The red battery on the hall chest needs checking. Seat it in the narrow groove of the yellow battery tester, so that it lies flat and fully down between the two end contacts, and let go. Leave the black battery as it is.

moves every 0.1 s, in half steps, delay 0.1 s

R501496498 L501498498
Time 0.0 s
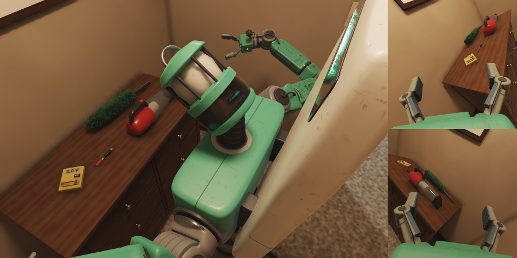C546 R530645529401511499496471596116e630660462 L364660305480512597590542514116e414579260

B498498496
B492493484
B484487469
L509492501 B477481455
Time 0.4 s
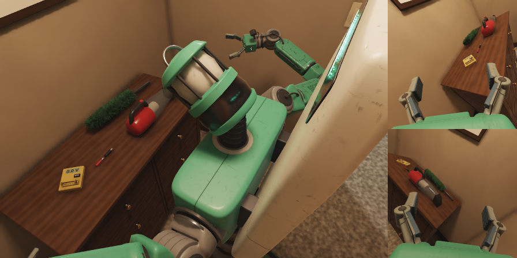C546 R542644528401511504501470596116e640660457 L365661312485512598591541509116e415579266

B470476444
B466473436
R506500501 B464472431
B464473432
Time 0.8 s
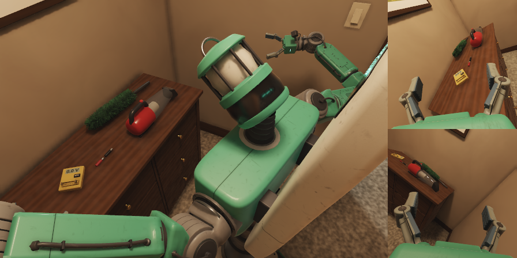C546 R596645523403511523519471594116e676660433 L381660345504512599590542492116e420579289

B466475435
B470478442
B475481452
B483486466
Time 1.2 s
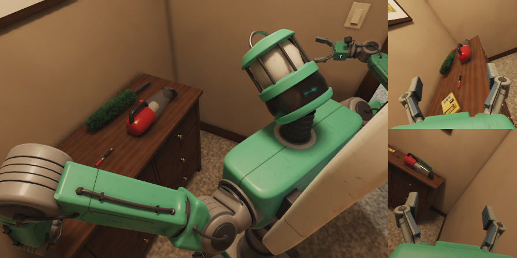C546 R643645508409510539535471589116e706660405 L400660370521512597588542476116e427580308

B491492481
hold
hold
hold
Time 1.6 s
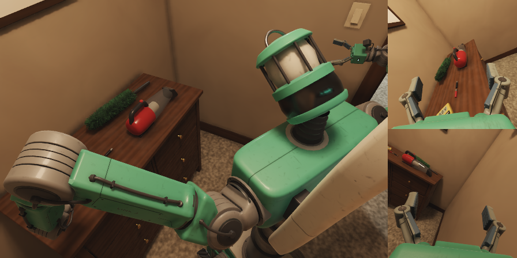C546 R650645504410511542538471588116e711660399 L403660374524512596587541473116e428580312

hold
hold
hold
hold
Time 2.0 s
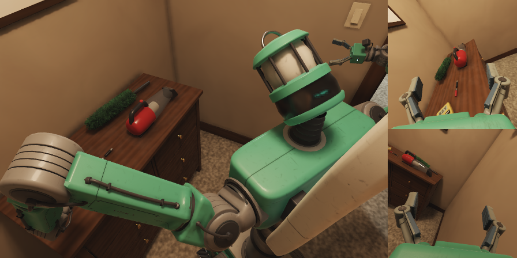C546 R650645504410511542538471588116e711660400 L403660374524512596587542473116e429579312

hold
hold
R499496497
R499504497e500506500 L499506497e500508500
R499516497e500520500 L499518497e500520500
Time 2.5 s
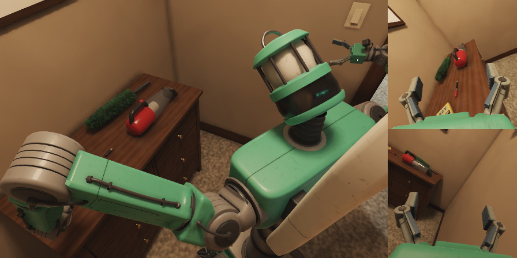C546 R651645504410511542538471588116e711661400 L403660374524512596587542473116e429580312

R499528497e500534500 L499530497e500532500
R499538497e500540500 L499540497e497542501
R499548497e498544499 L499550497e493550500
R499544497e500542500 L499546497e496546500
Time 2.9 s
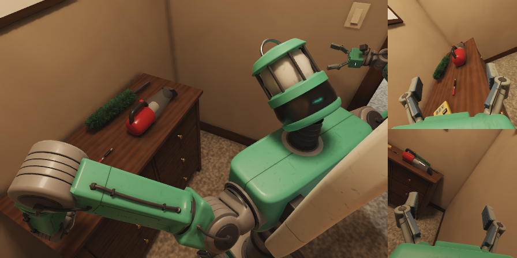C546 R650653504410511542538471588116e711669400 L403669374524512596587542473116e428589312

R499540497e500542500 L499542497e498542499
R500534496e500540500 L499536497e502538501
R500536496e500540500 L499538497e499540502
R499534497e499538502 L499536497e502538501
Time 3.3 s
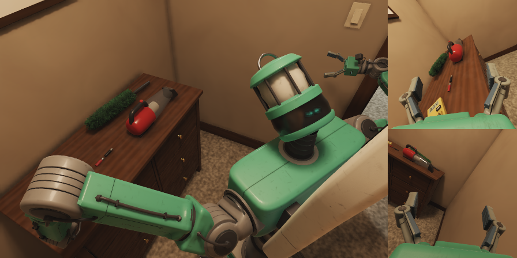C546 R651663504410511542538471588116e710679399 L403678374524512596587542473116e428598312

R499536497e501540503 L499538497e500540500
R499538497e499540502 L499538497e500540500
R501534498e499538502 L499536497e502538501
R501534498e501538503 L499536497e502538501
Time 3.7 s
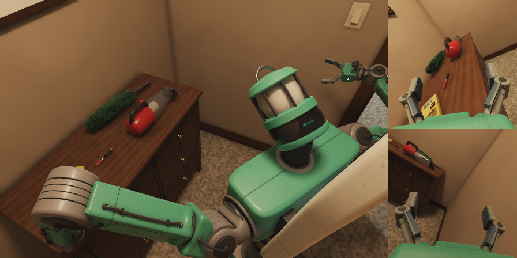C546 R650672504410511542538471588116e710687400 L403687374524512596587542473116e428607312

R499536497e499540502 L501536498e502540501
R499530497e501538503 L501530498e504536500
R499516497e501526503 L499518497e506524501
hold
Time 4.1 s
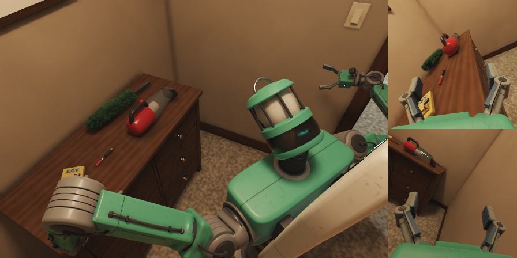C546 R651679504410511542538471588116e711695400 L403695374524512596587541473116e429614312

hold
hold
hold
hold
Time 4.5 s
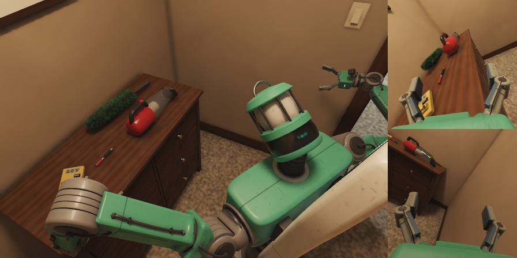C546 R650680504410511542538471588116e711695400 L403695374524512596587542473116e429614312

L492500514492502498492
L482500531483502497476
L473500549475504495500
L466500561469504493460
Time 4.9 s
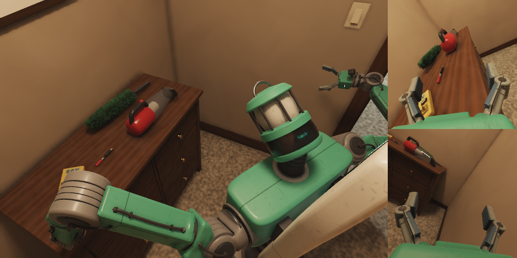C546 R651680504410511542538471588116e711695400 L399695381527522594587536467101e431613319

L461500565465504493500e520498588
L460500567465504493482e521506594
L461500570465504493500e517516589
L462500568465504493481e512526582
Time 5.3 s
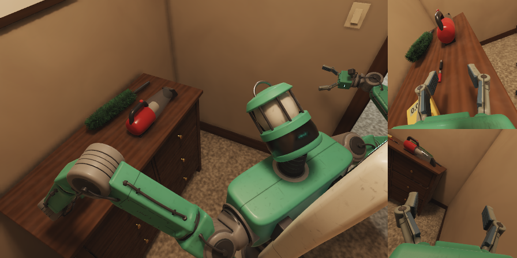C546 R651680504410511542538471588116e711695400 L391696396532545583587520455059e434614338

L460500567465504493500e507538579
L461504565467502492488e501550573
L467514560474502494500
L471526548481502496500
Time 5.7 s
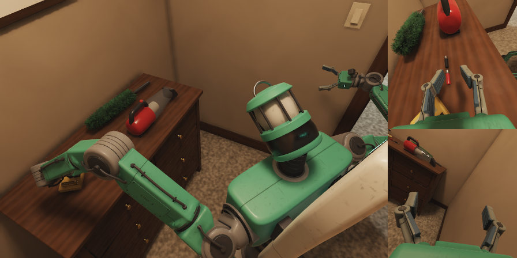C546 R651680504410511542538471588116e711695400 L383698411538562569586503450035e434625354

L478530533491500499500
L484530519
L492516505
L498504499
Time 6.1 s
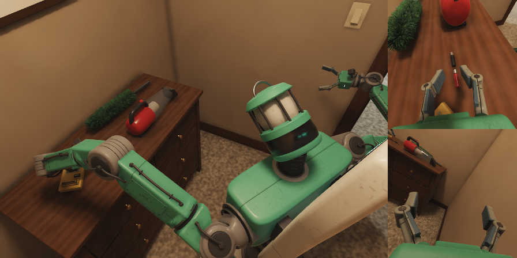C546 R650680504410511542538471588116e711695400 L379704417539565565586500449035e431633357

hold
L499496497500500500500
hold
hold
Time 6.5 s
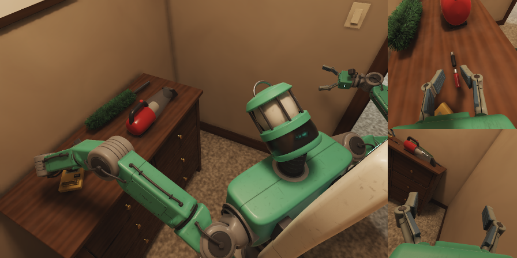C546 R651680504410511542538471588116e711695400 L379704417539565566586500449035e432633357

hold
hold
hold
L500496496
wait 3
L501512498
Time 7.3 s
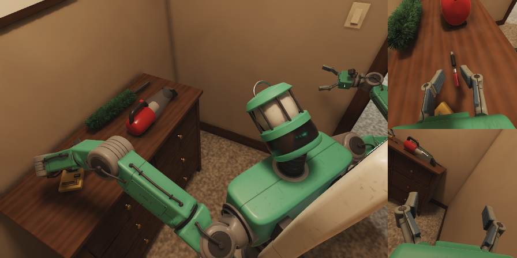C546 R651680504410511542538471588116e711695400 L379703417538565566586500449035e432633357

L504526498
L504536498
L503536499
L501530498
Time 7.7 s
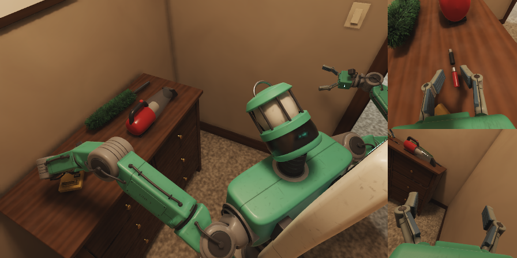C546 R651680504410511542538471588116e711695400 L380710417539565566586500449035e430636358

L499518497
L500508496
hold
L499498497
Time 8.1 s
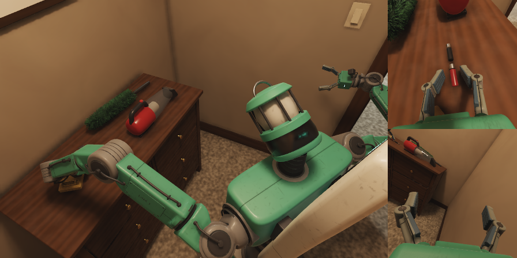C546 R651680504410511542538471588116e711695400 L380714417538565566586500449035e430637358

L498498499500498500465e502506508
L499498497
hold
hold
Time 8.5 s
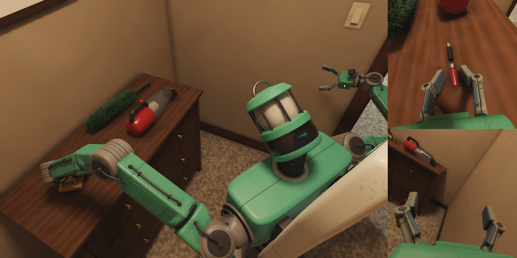C546 R651680504410511542538471588116e711696400 L380714417538565566587500450035e430637359

hold
hold
hold
hold
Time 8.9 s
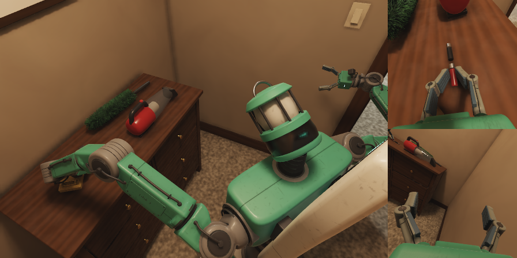C546 R651680504410511542538471588116e711696400 L380714417538565566587500450014e430637359

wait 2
L499482497
L498466496
L497452493500496500500
L493446491501486498500
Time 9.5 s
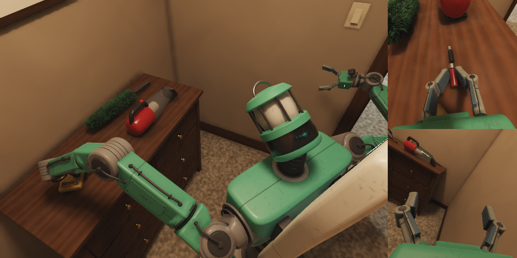C546 R650680504410511542538471588116e711696400 L380708416537565566587500451014e431633358

L488454486501470498500
L483466481500456500500e534442494
L481476477500448500500e541442497
L481480477500444500500e543446498
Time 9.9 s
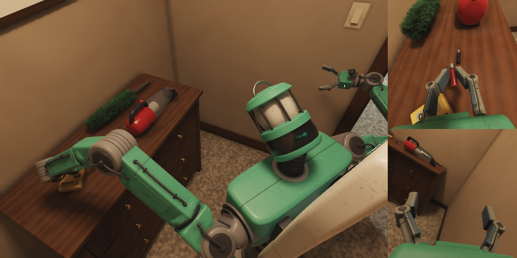C546 R651680504410511542538471588116e711695400 L376700413516564575598500480014e438621355

L479488476500440500500e544452500
L479492476498440499500e545460506
L480494474498442499500e545468510
L480494474499442502500e546472516
